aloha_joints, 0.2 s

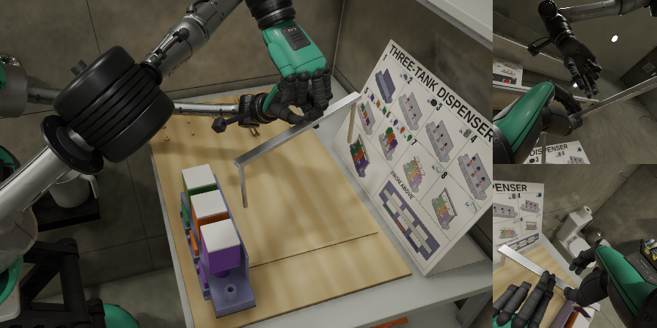R joints 134 5 -117 53 97 -110 112, 595 -120 322, 2 0 -100, 21 -98 0, 32, tips 15 23 125, 24 70 125, 6 70 125, -10 40 66, -21 39 60. L joints 66 10 -53 55 4 51 63, 631 -102 273, 23 -97 0, -5 -1 -100, 4, tips 14 -36 125, 23 -54 125, 7 -57 125, -10 -42 56, -22 -41 51. Torso joints 231. Base. Camera 268 -615 729, 30 67 -68, 91 -41 0
[1.160, 0.181, -0.934, 0.958, 0.078, 0.885, 1.096, 0.05, 0.014, -0.036, 0.125, 0.023, -0.054, 0.125, 0.007, -0.057, 0.125, -0.010, -0.042, 0.056, -0.022, -0.041, 0.051, 2.336, 0.086, -2.048, 0.933, 1.692, -1.927, 1.957, 0.33, 0.015, 0.023, 0.125, 0.024, 0.070, 0.125, 0.006, 0.070, 0.125, -0.010, 0.040, 0.066, -0.021, 0.039, 0.060, 0.231, 0.000, 0.000, 0.000]

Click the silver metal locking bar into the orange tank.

[1.159, 0.183, -0.933, 0.963, 0.079, 0.882, 1.097, 0.01, 0.019, -0.059, 0.116, 0.022, -0.044, 0.121, 0.006, -0.047, 0.120, -0.010, -0.042, 0.057, -0.021, -0.041, 0.051, 2.350, 0.129, -2.075, 1.058, 1.708, -1.854, 2.050, 0.33, 0.015, 0.024, 0.125, 0.024, 0.070, 0.125, 0.006, 0.071, 0.125, -0.011, 0.040, 0.066, -0.021, 0.039, 0.059, 0.231, 0.000, 0.000, 0.000]
